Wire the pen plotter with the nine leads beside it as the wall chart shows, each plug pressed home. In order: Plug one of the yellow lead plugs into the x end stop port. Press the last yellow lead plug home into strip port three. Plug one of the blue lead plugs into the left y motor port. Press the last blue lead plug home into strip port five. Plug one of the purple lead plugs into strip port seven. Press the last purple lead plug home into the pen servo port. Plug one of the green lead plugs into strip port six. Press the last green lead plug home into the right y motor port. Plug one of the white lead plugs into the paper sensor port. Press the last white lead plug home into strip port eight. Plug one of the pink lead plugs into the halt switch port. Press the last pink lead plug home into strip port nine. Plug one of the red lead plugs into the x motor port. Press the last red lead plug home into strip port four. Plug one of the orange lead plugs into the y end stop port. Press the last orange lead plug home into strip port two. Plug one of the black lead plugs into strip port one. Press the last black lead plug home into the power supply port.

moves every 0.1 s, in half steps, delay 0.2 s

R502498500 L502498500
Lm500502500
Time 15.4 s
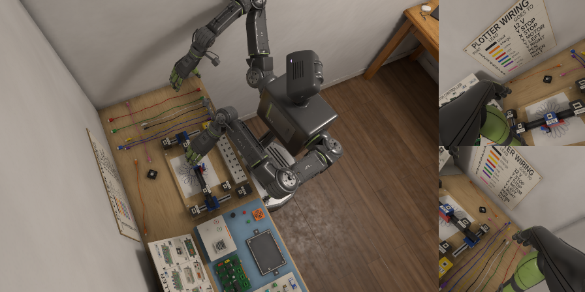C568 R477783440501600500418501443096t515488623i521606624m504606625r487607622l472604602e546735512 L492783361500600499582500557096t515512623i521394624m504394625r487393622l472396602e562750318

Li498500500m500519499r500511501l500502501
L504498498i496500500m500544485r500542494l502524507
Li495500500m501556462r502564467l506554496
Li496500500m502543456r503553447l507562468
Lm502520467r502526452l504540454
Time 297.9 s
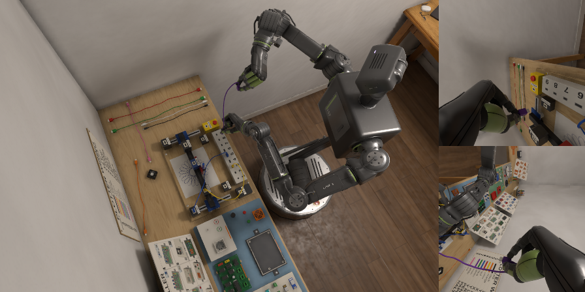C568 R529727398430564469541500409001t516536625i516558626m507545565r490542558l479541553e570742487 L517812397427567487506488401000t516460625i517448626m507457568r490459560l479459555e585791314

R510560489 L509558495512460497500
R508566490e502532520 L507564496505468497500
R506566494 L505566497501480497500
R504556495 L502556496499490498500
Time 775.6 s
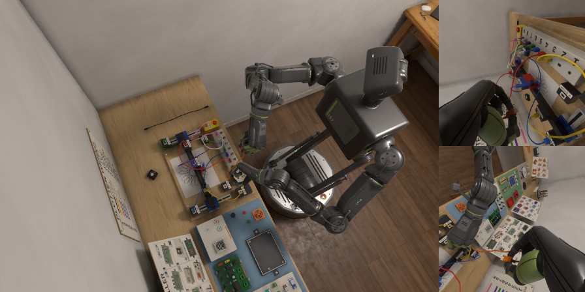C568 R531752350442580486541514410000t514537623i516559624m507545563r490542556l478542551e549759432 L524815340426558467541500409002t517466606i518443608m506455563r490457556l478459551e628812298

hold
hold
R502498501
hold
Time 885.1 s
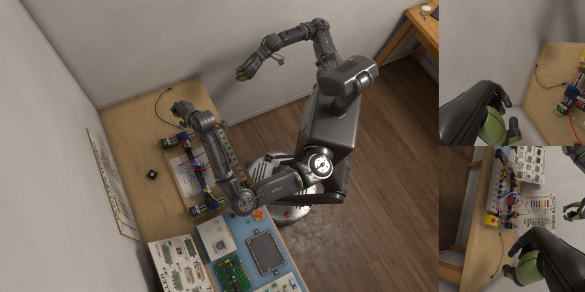C568 R535806466436574520471500404007t515531624i516562625m506544574r490540566l479539560e632785519 L471767383449586494512500401009t517470607i518436608m507457574r490460566l479461560e528757304

L489512462499496494500
L496504481
L500500493
hold
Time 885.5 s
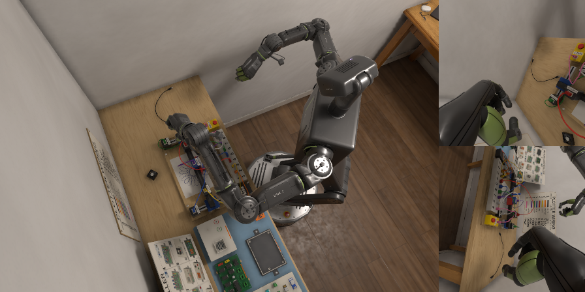C568 R535806466436574520471500404007t515531624i516562625m506544574r490540566l479539560e632785519 L468771374454588493515500401009t517470607i518436608m507457574r490460566l479461560e530760299

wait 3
L502498501
hold
L503498499
hold
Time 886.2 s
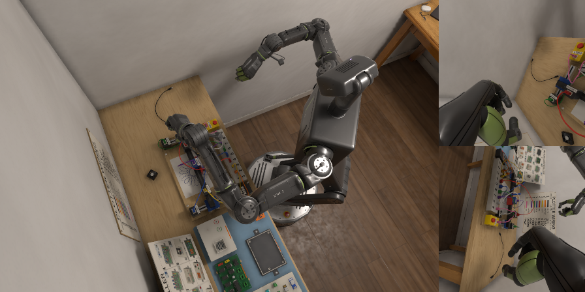C568 R535806466436574520471500404007t515531624i516562625m506544574r490540566l479539560e632785519 L468771374453588493515500401009t517470607i518436608m507457574r490460566l479461560e531760299

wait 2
Le506480494
Le512464489
Le511462491
Le513462492
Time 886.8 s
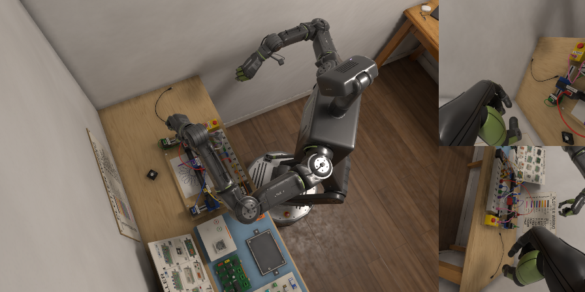C568 R535806466436574520471500404007t515531624i516562625m506544574r490540566l479539560e632786519 L468771374453588493515500401009t517470607i518436608m507457574r490460566l479461560e531758298

Le513458494
Le512464496
Le514462497
Le514460500
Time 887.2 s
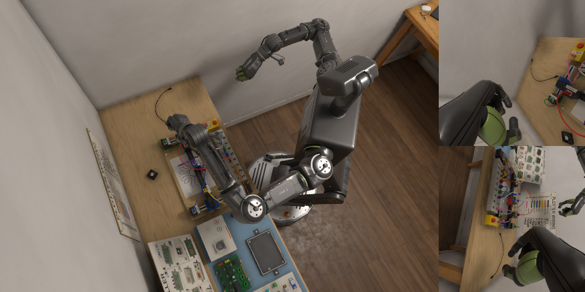C568 R535806466436574520471500404007t515531624i516562625m506544574r490540566l479539560e632786519 L468771374453588493515500401009t517470607i518436608m507457574r490460566l479461560e534750296

L503498499e512462503
Le511464505
hold
hold
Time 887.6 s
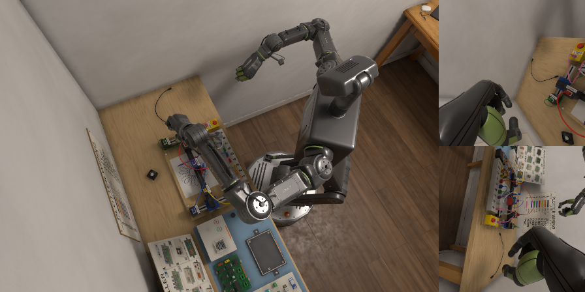C568 R535806466436574520471500404007t515531624i516562625m506544574r490540566l479539560e632785519 L468771374453588493515500401009t517470607i518436608m507457574r490460566l479461560e537742296

hold
B500500499
B504497491
B512491475
B520485456
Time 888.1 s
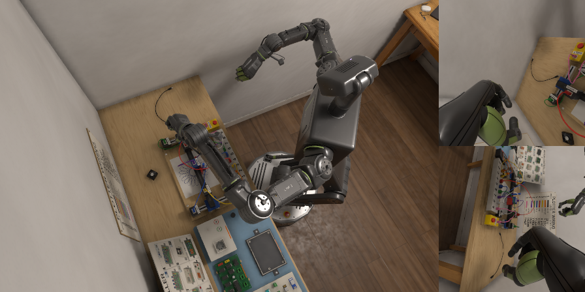C568 R535806466436574520471500404007t515531624i516562625m506544574r490540566l479539560e632785519 L468771374453588493515500401009t517470607i518436608m507457574r490460566l479461560e538739296

B525481443
B527479439
B526479443
B521483454
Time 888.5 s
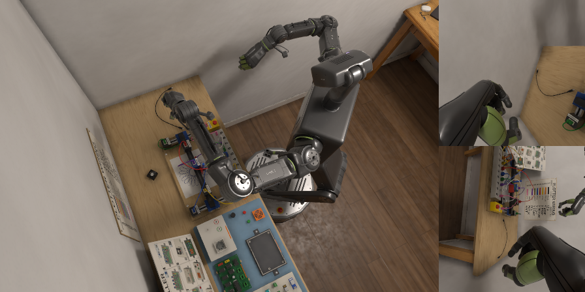C568 R540806486439574528458500409007t515531624i516562625m506544574r490540566l479539560e642785525 L461771404453588500501500400009t517470607i518436608m507457574r490460566l479461560e523739314

B513490470
hold
hold
hold
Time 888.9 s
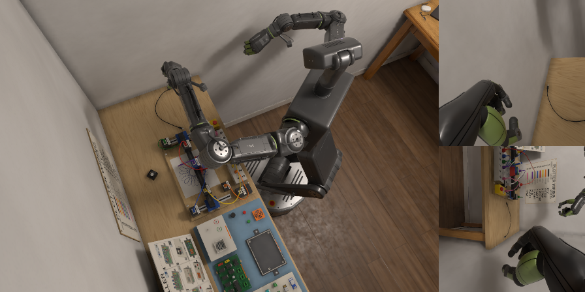C568 R548806505443575535447500415007t515531624i516562625m506544574r490540566l479539560e655785531 L459771434453588504489499401009t517470607i518436608m507457574r490460566l479461560e507739338

hold
hold
hold
hold
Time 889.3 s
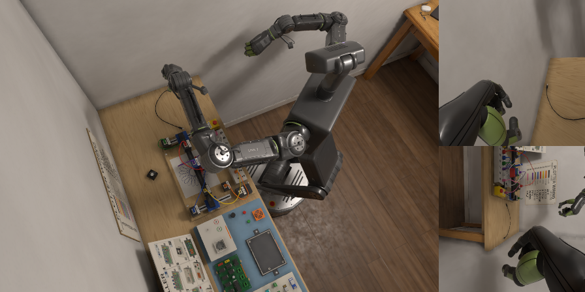C568 R548805502443574535448501415007t515531624i516562625m506544574r490540566l479539560e655785531 L459771430453588505490500401009t517470607i518436608m507457574r490460566l479461560e507739338

hold
hold
hold
L499516496499502496500
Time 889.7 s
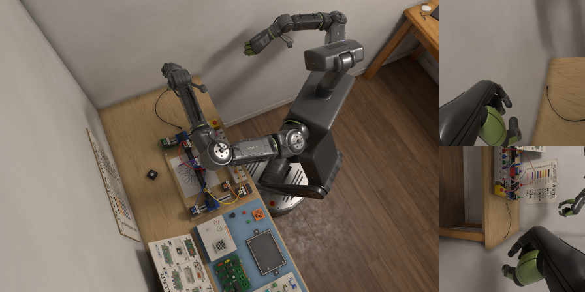C568 R547806504443574535448500415007t515531624i516562625m506544574r490540566l479539560e655785531 L459771432453588505489500401009t517470607i518436608m507457574r490460566l479461560e507739338

L496536492499504491500
L496554488498506487500
L494564485499508485500
L494578481498508482500
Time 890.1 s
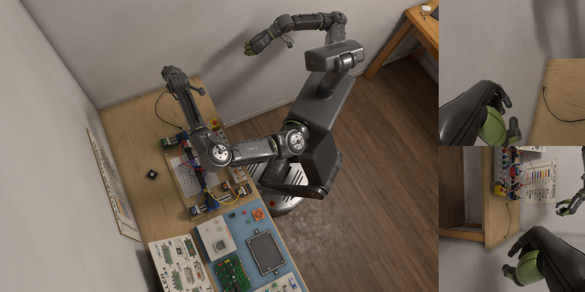C568 R547806503443574535448500415007t515531624i516562625m506544574r490540566l479539560e655785531 L459776431457590505488500401009t517470607i518436608m507457574r490460566l479461560e506741338

L495590479496508480500e488538504
L493602478496510475500e485544512
L490610480496512475500e483552519
L492616480496512475500e483558524
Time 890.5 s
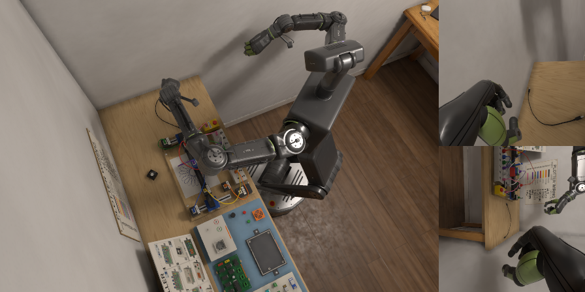C568 R547806503443574535448500415007t515531624i516562625m506544574r490540566l479539560e655785531 L458794427471596505481500402009t517470607i518436608m507457574r490460566l479461560e504749338

L492618480493512477500e485560533
L494616481493510478500e484560541
L496612482494510481500e489562543
L495604484495508484500e490560547
